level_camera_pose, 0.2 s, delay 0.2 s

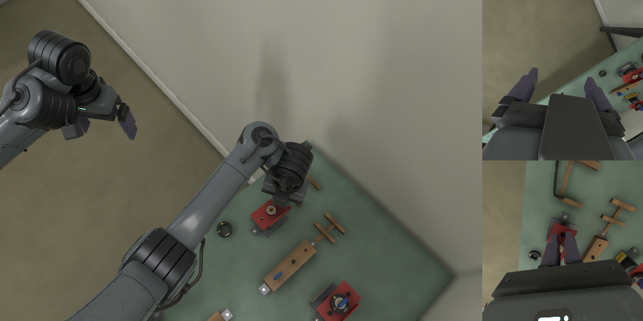R 97 811 286, 0 100 0, 94 0 -34, 14. L -282 616 377, 0 100 0, 99 0 -16, 94. Base. Camera 910, 0 90 44, 100 0 0
R524703322500600500594500466014 L429654344500600500599500484094 B500500500

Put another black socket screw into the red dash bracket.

R524701321500600500596500528022
